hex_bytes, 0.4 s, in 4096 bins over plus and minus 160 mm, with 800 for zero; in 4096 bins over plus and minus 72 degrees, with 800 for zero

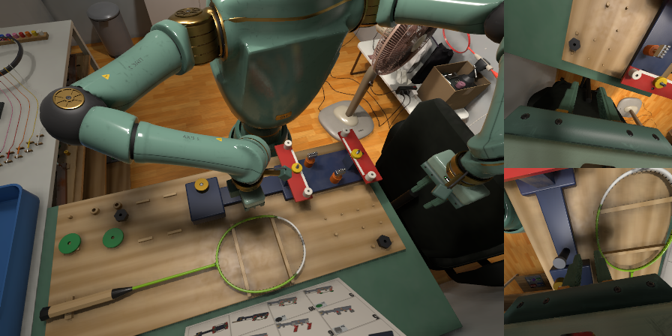R 5 604 245, 1 100 1, 33 1 -94, 23. L 438 541 233, 1 100 0, -36 0 93, 35. Base. Camera 733, 3 87 49, 100 -3 0

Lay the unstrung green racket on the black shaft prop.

41DAA48D87FF803839CA5800800800800800800ADC800800800
